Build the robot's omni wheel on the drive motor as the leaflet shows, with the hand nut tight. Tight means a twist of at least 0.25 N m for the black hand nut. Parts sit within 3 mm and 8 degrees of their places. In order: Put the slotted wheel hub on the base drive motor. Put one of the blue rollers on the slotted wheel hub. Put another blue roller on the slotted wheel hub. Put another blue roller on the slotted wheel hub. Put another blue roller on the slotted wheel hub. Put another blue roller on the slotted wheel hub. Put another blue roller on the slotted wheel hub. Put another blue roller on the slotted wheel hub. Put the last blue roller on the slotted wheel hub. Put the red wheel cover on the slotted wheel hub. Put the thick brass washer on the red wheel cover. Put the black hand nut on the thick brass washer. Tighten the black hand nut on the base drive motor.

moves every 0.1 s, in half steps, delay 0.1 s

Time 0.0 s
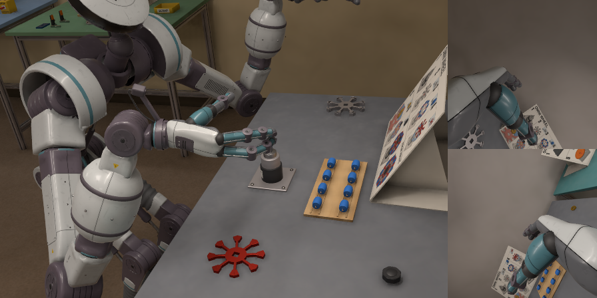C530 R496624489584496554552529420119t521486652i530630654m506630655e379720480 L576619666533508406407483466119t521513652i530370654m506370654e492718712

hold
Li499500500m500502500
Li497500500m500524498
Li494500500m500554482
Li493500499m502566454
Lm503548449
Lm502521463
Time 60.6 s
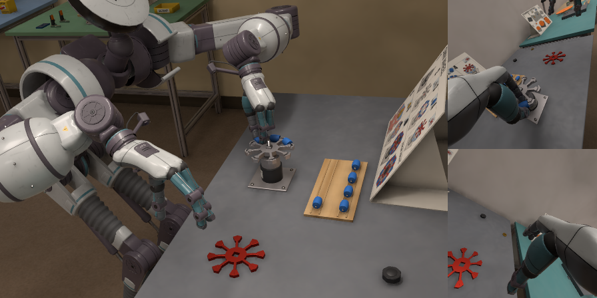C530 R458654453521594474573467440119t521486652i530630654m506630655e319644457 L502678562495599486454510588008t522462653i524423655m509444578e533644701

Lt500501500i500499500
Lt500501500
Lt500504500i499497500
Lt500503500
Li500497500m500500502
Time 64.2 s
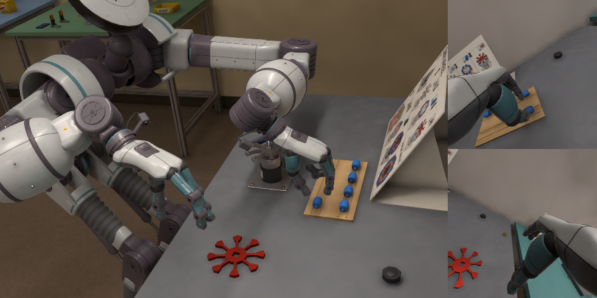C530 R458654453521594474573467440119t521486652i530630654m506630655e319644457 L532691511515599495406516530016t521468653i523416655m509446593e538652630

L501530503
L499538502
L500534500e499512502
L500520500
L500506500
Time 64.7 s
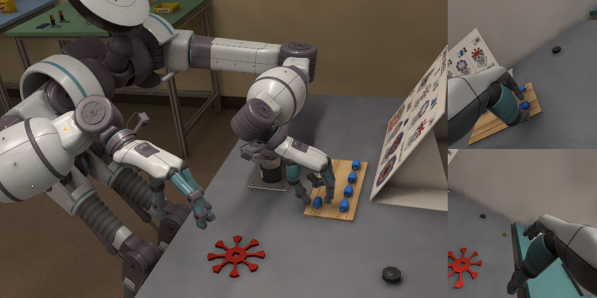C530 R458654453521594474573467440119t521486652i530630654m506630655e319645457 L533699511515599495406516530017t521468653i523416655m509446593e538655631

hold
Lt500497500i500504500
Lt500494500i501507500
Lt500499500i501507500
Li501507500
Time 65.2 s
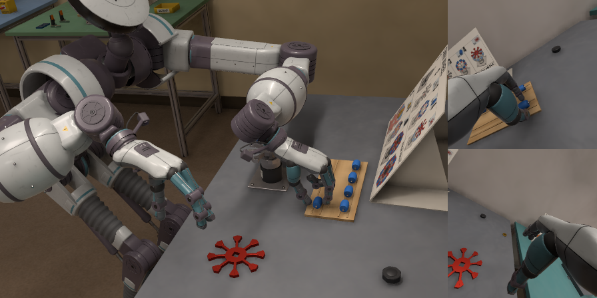C530 R458654453521594474573467440119t521486652i530630654m506630655e319645457 L532699511515599495406516530011t521465654i523421656m509446593e538655631

Lt500497499i500504499
Lt501493499i501506498m500500498
Lt501491498i501506497m500501496
Li501505498
Li501505499m500500496
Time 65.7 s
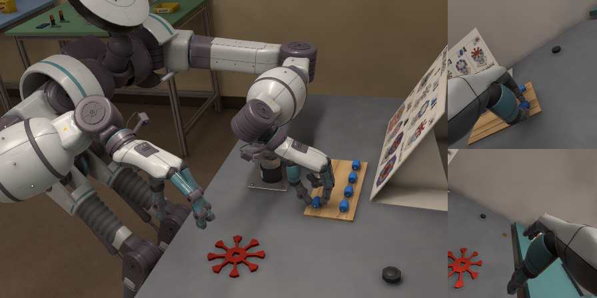C530 R458654453521594474573467440119t521486652i530630654m506630655e319645457 L532699511515599495406516530006t522462653i524425654m509446589e538655631

Lt500494499i501506499m500500496
L500496500t500493498i501508498m500500496
L499474502t500492498m500500496
L493448507
L482426522489502498500t501491498i501508498m500500496e508470524
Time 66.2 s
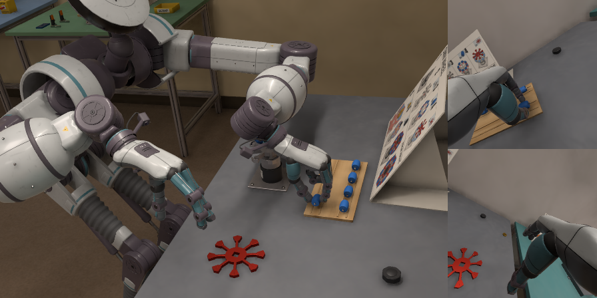C530 R458654453521594474573467440119t521486652i530630654m506630655e319645457 L531691512515599494406516530006t521462653i524425654m509446583e538653631

L470416536481504497500e512472548
L460414553477506495500e511478557
L449422562480506494500m500499498e512484560
L440436569489504495500e509480546
L434448572499502497500e504466524
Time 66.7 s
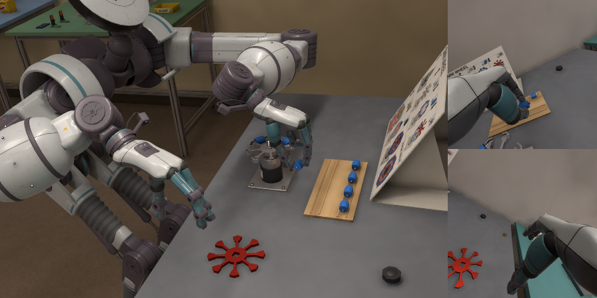C530 R458654453521594474573467440119t521486652i530630654m506630655e319644457 L519671527519595477408526530006t521462653i524425655m509445579e541647645

L431458572515498498500e504420505
L430468569529496499500e500376488
L433480564537494502500e491364473
L438494560541494502500e481374462
L443508556541492502500e476390456
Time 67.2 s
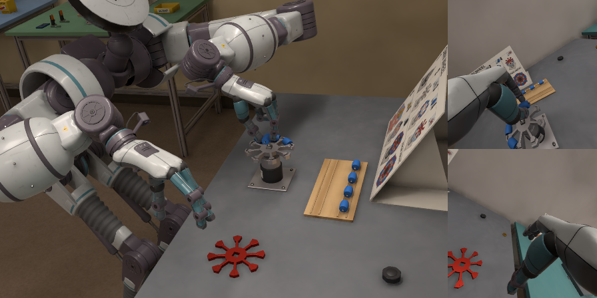C530 R458654453521594474573467440119t521486652i530630654m506630655e319644457 L501665545520598503407518533006t521462653i524425655m509445579e539620642

L448520552537492502500e473402457
L461536539528494501500e477430464
L477538526518496502500e485452479
L489528514e491480487
Le496492495
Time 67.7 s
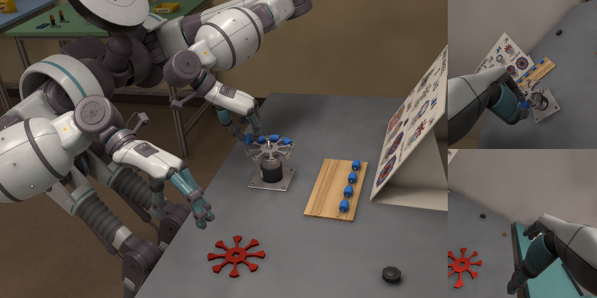C530 R458654453521594474573467440119t521486652i530630654m506630655e319645457 L494673554519596520406512532006t521462653i524425655m509445579e535604635

hold
L500500500
hold
hold
hold
L499506497e494490494
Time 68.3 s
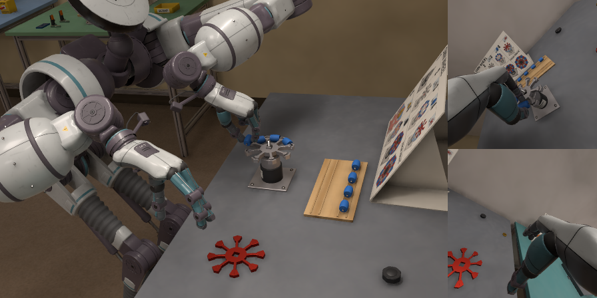C530 R458654453521594474573467440119t521486652i530630654m506630655e319644457 L494673554519596520406512532006t521462653i524425655m509445579e535604635

L499510497503498499500e492480490
L499510497e489476488
L499508497e490476494
L499504494e490476494
L499504494e490476494
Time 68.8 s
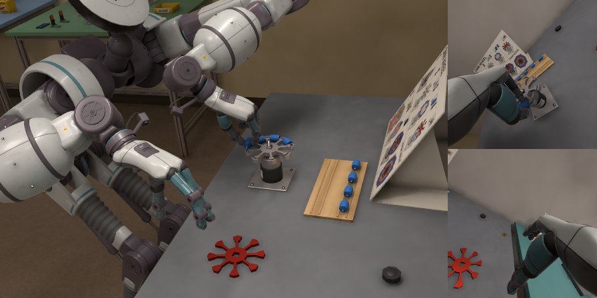C530 R458654453521594474573467440119t521486652i530630654m506630655e319644457 L494675553519596522406512531006t521462653i524425655m509445579e532598632

L499504497493500503500e493480507
L501506503488500504500e499486523
L502508508481500507500
L505506510475500510500
L506506513474500512500
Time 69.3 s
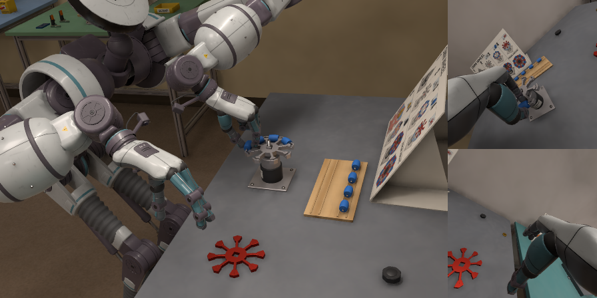C530 R458654453521594474573467440119t521486652i530630654m506630655e319644457 L494677553515599509405511530006t521461653i524425655m509445579e533597640

L504508512475500510500e517528563
L503506507484500507500e507516538
L501504503
hold
hold
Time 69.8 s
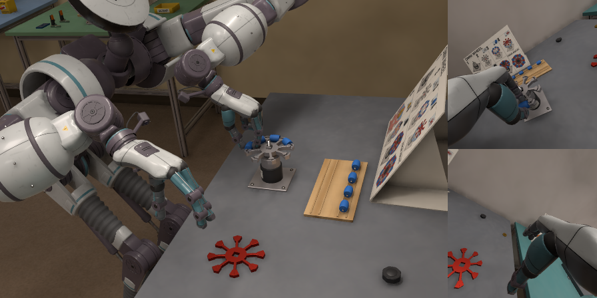C530 R458654453521594474573467440119t521486652i530630654m506630655e319644457 L494678554510599497405510528006t521461653i524425655m509445579e536601649

hold
hold
Lt501496499i501505498
Lt499500500i500501500
Lt500501500i500499500
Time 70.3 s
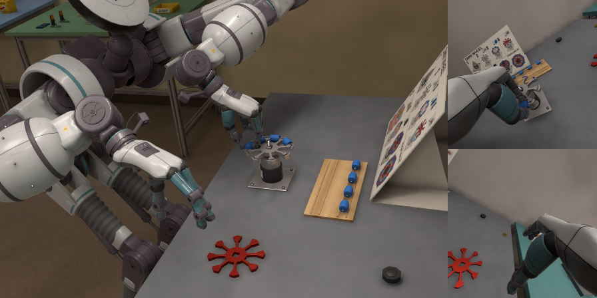C530 R458654453521594474573467440119t521486652i530630654m506630655e319644457 L494678554510600497405510528007t521462653i524425655m509445579e536601649

hold
Lt500501500i500499500
Lt500501500i500499500
Lt500502500i499497500
hold
Li499497500m500500502
Lt501500500i500498500
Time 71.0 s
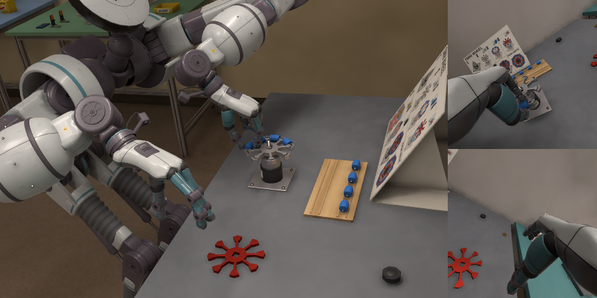C530 R458654453521594474573467440119t521486652i530630654m506630655e319644457 L494678554510600497405510528011t521465653i523421655m509445579e536601649

L500498500m500500502
L500492500t500499500i500499500m500500503
L500484500m500499504
L500476500m500499505
L504464498m499499505
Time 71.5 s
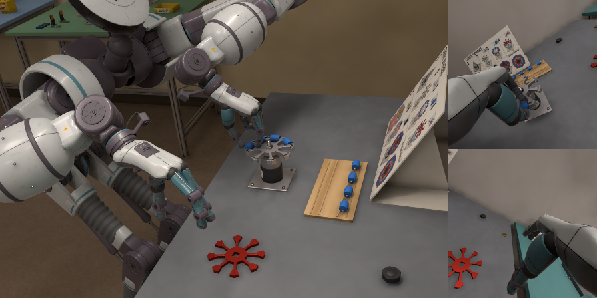C530 R458654453521594474573467440119t521486652i530630654m506630655e319644457 L494676554510600498405510528012t521464653i523419655m509445584e535600650

L509452496501502498500m500500503e493472519
L518452495502510497500t500504500i499497500m500500503e492474528
L523464493503522495500m500500503e495482542
L527478491506530494500e500496545
L530486490507534493500i500499500m500500502e503506547
